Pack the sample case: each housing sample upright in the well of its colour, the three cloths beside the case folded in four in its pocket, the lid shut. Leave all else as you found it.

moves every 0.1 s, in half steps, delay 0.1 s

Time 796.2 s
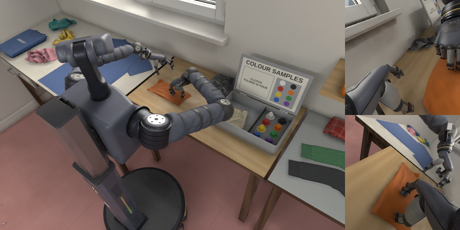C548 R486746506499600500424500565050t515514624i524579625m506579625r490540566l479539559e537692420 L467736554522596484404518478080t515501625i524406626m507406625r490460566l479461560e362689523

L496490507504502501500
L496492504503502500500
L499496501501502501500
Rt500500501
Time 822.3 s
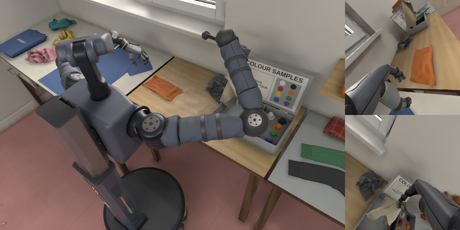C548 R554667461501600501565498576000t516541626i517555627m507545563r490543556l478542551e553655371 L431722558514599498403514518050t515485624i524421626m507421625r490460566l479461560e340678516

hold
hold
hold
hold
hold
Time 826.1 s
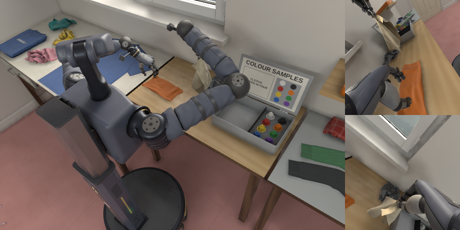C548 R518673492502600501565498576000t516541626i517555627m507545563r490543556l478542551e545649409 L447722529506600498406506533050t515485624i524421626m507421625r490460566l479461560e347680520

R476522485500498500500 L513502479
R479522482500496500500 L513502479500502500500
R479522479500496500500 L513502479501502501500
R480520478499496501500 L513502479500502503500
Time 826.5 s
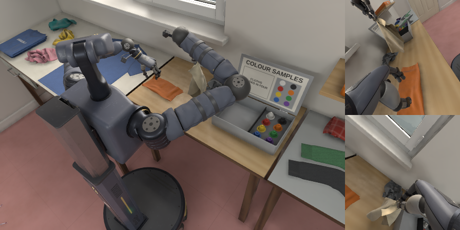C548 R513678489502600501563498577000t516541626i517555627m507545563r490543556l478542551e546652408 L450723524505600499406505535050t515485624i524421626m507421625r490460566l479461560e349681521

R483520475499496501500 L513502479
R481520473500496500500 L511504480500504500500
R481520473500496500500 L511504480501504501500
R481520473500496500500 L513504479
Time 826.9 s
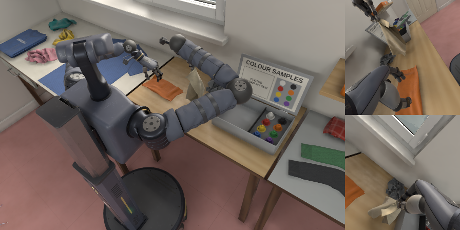C548 R509682484502600501561498579000t516541626i517555627m507545563r490543556l478542551e547653406 L453724520504600499407504537050t515485624i524421626m507421625r490460566l479461560e351681521

R483520475500494500500 L513502479501502501500
R481522476499494501500 L513504479
R480522478499494501500 L513504479500504500500
R480520478500494500500 L513506482499504501500e514498506
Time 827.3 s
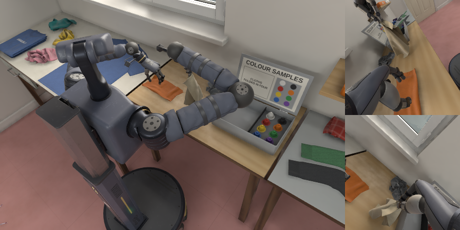C548 R505686479501600501558499581000t516541626i517555627m507545563r490543556l478542551e549656404 L455725516503600499408503538050t515485624i524421626m507421625r490460566l479461560e354682522

R481520476500494500500 L513504482500502503500
R483522475500492500500 L514504480501502501500
R481522476500492500500 L513506479
R481520476500494500500 L513506479500502500500
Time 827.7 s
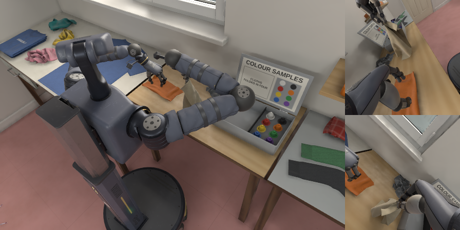C548 R501691473501600501554498584000t516541626i517555627m507545563r490543556l478542551e549658402 L458726512502600500408502540050t515485624i524421626m507421625r490460566l479461560e357682523

R481520476499494501500e503506491 L511504480501504501500
R481522476499494501500e504506490 L511504480
R484520479500494500500e503504491 L513504482500502503500
R487516482500494500500 L510506484499502501500
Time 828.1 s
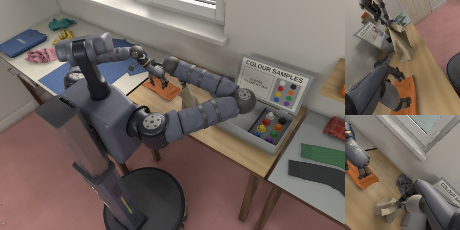C548 R497696468501600501550499587000t516541626i517555627m507545563r490543556l478542551e550660400 L461727507501600500409501542050t515485624i524421626m507421625r490460566l479461560e360683524

R490510487500496500500 L507502490500502500500
R493508493 L504502493
R496504496
hold
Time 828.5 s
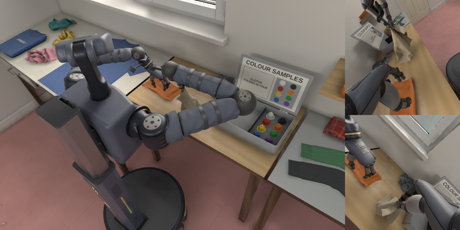C548 R496698466501600501548499588000t516541626i517555627m507545563r490543556l478542551e550661399 L462727505500600500410500543050t515485624i524421626m507421625r490460566l479461560e362684524

hold
hold
hold
hold
hold
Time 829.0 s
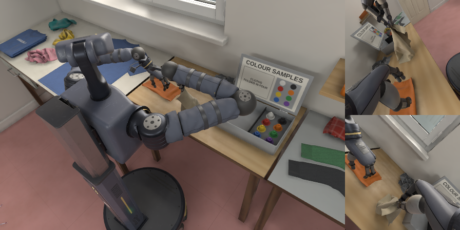C548 R496698466501600501548499588000t516541626i517555627m507545563r490543556l478542551e550661399 L462727505500600500410500543050t515485624i524421626m507421625r490460566l479461560e362684524

hold
hold
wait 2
Lt500504501i499495501m499505498
Lt500512501i497486501m498521487
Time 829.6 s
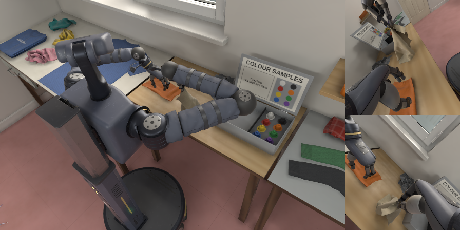C548 R496698466501600501548499588000t516541626i517555627m507545563r490543556l478542551e550661399 L462727505500600500410500543050t515486624i524421626m507421625r490460566l479461560e362684524

Lt500519500i495482500m499532469
Lt500520498i494479497m500527460
Lt500516498i494486497m501515468
Lm501505483
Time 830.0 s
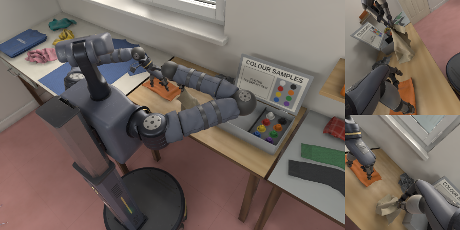C548 R496698466501600501548499588000t516541626i517555627m507545563r490543556l478542551e550661399 L462727505500600500410500543064t515506624i518398625m505454589r490460566l479461560e362684524

Lm501502493
Lm500500494
L500500497i500501500
L500500494501500499500
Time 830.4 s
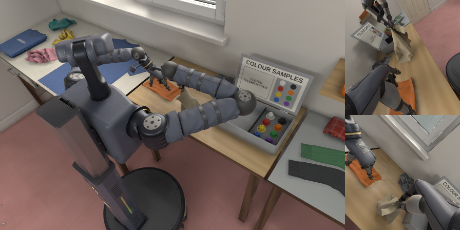C548 R496698466501600501548499588000t516541626i517555627m507545563r490543556l478542551e550661399 L462727505500600500410500543072t515512623i515394624m506457576r490460566l479461560e362684524

L498498487504500499500t500498501i500502501m500500499
L498498479507502496500
L500498469510502493500t500495501i500501500
L500500460511502491500t500490502i500507502m500500499r500500499l500500499
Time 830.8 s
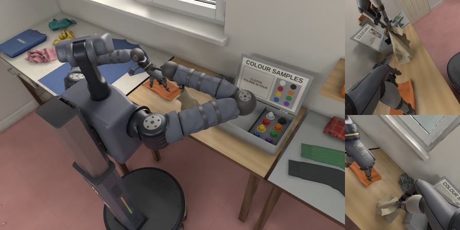C548 R496698466501600501548499588000t516541626i517555627m507545563r490543556l478542551e550661399 L462727502503600504410501544069t515510624i515397625m506456574r490460566l479461560e362684524

L500498455514502491500t500495501i500505501m501500500r500500499l501500500
L500498455515502490500t500496501i500505501
L501500456515502490500t500493502i500510502m500500497r500500498l500499498
L502502458514504491500t500500499i500497498m499500500r500500501l500500501
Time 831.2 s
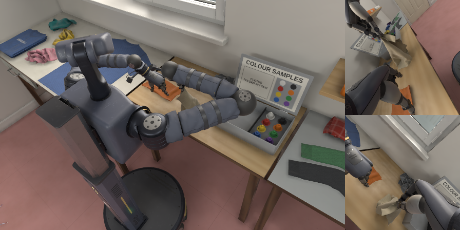C548 R496698466501600501548499588000t516541626i517555627m507545563r490543556l478542551e550661399 L462727493510599514411502545057t515504625i515407627m507456574r490460565l479461559e361685524

L505500458514504491500t500496499i500499498r500500501l500500501
L505500458514502491500t500504499i500492498m500500501r500500501l500500501
L508500458515502490500t500495501i500504500m501500498r500500497l500500497
L510502459515502490500t500498500i500499499m500500501r499500500l501500500
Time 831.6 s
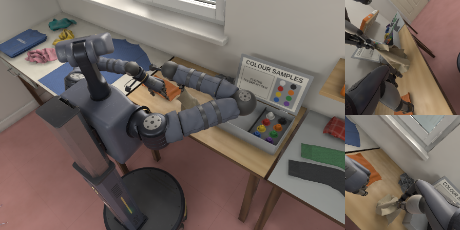C548 R496698466501600501548499588000t516541626i517555627m507545563r490543556l478542551e550661399 L463727485516596524412503547055t515501625i515406626m506456573r490460566l479461560e365688524

L511502460514504491500t500494499i500506499r500500501l500500501
L512500462514504491500t500496498i500504498m500500502
L515500462515502490500t500501500i500501500l501500500
L518502462514502489500t500490500i500511500m500500497r500500498l501500498
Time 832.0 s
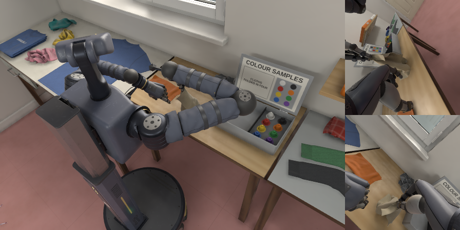C548 R496698466501600501548499588000t516541626i517555627m507545563r490543556l478542551e550661399 L467727476525590535413504550046t515495625i515412625m506457574r490460566l479461560e374695523

L519504463514502489500t500496500i500505500m500499500r499500500l501500500e549526493
L519506463514504491500t500494499i500502499m500500501r500500501e552526490
L522506463515504490500i500501500r500500501l500500501e555530484
L521506462515502490500t500497500
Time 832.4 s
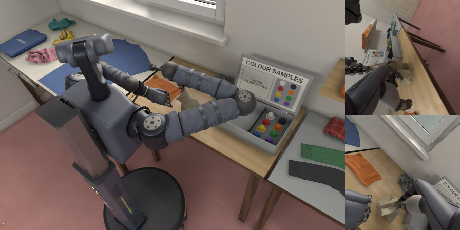C548 R496698466501600501548499588000t516541626i517555627m507545563r490543556l478542551e550661399 L471727469531585543415505552038t515489624i515417625m506456574r490460566l479461560e382700522

L518506462515502490500t500497500i500506500m500500499r500500499
L519506463515502490500t501489499i501513498m500500497r500500497l500500498
L521506464515502490500t500496500i500504500m500500499r500499500l500501500
L521506464515502490500t499500500m500500501r500500501l500500501
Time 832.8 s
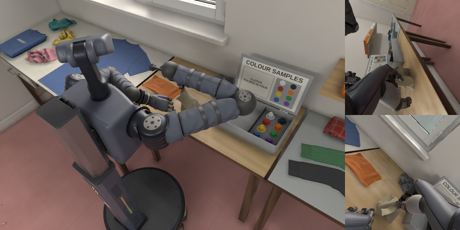C548 R496698466501600501548499588000t516541626i517555627m507545563r490543556l478542551e550661399 L476728462538577551416506553026t516483624i516426625m506456573r490460565l479461559e393707517

L520506466515504490500t500496500i500504500m500500501r500500501l501500500
L521506467514502491500t500498500i500501500m500500501r500500501l500499500
L522506469511500491500t500495499i500505499m500500499r500500499
L524506470510500493500t500489498i500511498m500500497r500500497l500500498
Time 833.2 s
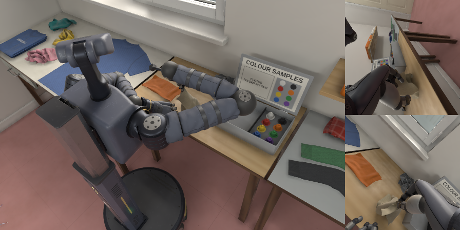C548 R496698466501600501548499588000t516541626i517555627m507545563r490543556l478542551e550661399 L480729455544568558417506555023t516480624i516428625m506457574r490460566l479461559e403712511

L527504476507498493500t500498500i500502500m500500501r500501500l501500500
L531504477506498491500t500493499i500506499m500500499r500500499l501500499
L534504480504498493500t500502501i500498501m500500502r500500502l500500501e534506477
L537504483506496494500t500497500i500504500m500500499r500499500e538502478
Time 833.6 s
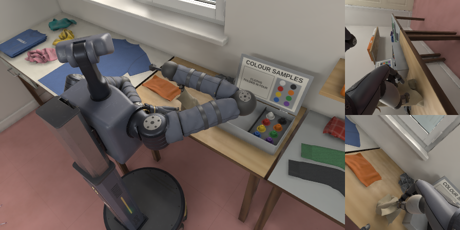C548 R496698466501600501548499588000t516541626i517555627m507545563r490543556l478542551e550661399 L487730449547562563416508554013t515473623i516434624m506457573r490460565l479461558e413717504

L539502486506496494500t499502501i499497501m500500502r500500501l500500501
L537502488504498493500t500496500i500503500m500500501
L531502491503498494500t500501501i500498501r500500501
L521502493503498497500i500499500
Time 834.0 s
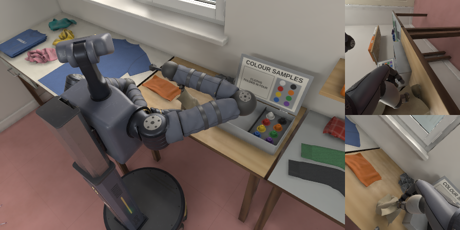C548 R496698466501600501548499588000t516541626i517555627m507545563r490543556l478542551e550661399 L495731447548558566415510552012t515472624i516434625m506457574r490460566l479461559e419717499

L513500496
L507500499501500499500
hold
hold
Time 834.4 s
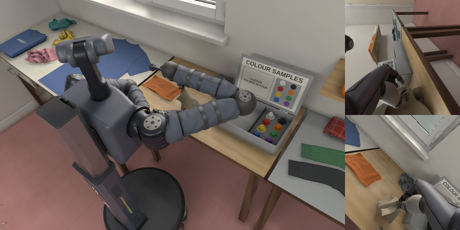C548 R496698466501600501548499588000t516541626i517555627m507545563r490543556l478542551e550661399 L497731446548557567415510552015t515474625i515432625m506457574r490460566l479461559e420717498

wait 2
L501502504
L504504507
L510508513
L514512517t500499500
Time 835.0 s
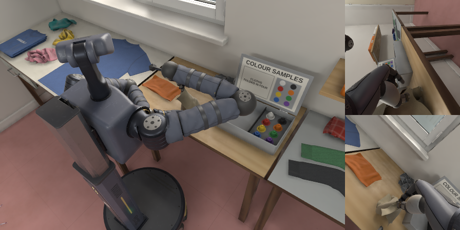C548 R496698466501600501548499588000t516541626i517555627m507545563r490543556l478542551e550661399 L498731447548557567415510552015t515474625i515432625m506457574r490460566l479461559e420717499

L516512518
L513512518
L510510515
L507506510
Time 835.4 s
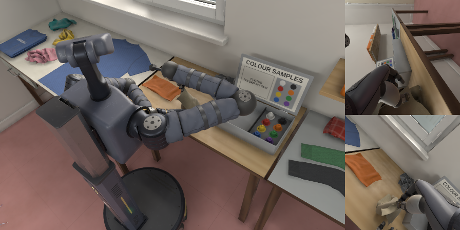C548 R496698466501600501548499588000t516541626i517555627m507545563r490543556l478542551e550661399 L501734451548557567415510552014t515474625i515432625m506457574r490460566l479461559e418717500

hold
hold
Lt500497500i500503500
Lt500495499
Lt501486496i501511497m500500498r500500498l500500498
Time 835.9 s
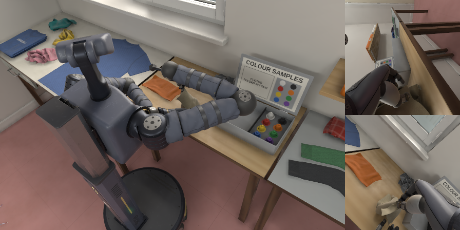C548 R496698466501600501548499588000t516541626i517555627m507545563r490543556l478542551e550661399 L502735452548557567415510552013t515473625i515433625m506457574r490460566l479461559e417716501

Lt500497499i500502499m500499500r499500500l500501500
Lt501492498i501508498m500500498r500500498l500500499
Lt499505502i499497502m500500501r500500501l500500501
Lt499503502i499499502m500500501
